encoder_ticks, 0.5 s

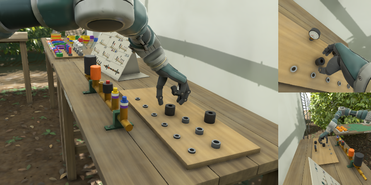R joints 107 45 -122 99 -121 57 -99, 622 -197 65, -1 -1 -100, 97 -23 0, 53, tips 14 13 125, 24 80 125, 7 81 126, -10 40 66, -21 39 59. Torso joints 663. Base. Camera 143 -802 369, 48 81 -34, 87 -49 4
3265,2563,656,3177,676,2697,920,53,14,13,125,24,80,125,7,81,126,-10,40,66,-21,39,59,663,0,0,2048

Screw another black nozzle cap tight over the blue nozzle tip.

3248,2562,654,3172,658,2688,932,39,15,19,125,24,73,125,7,72,126,-10,40,66,-21,39,60,663,0,0,2048
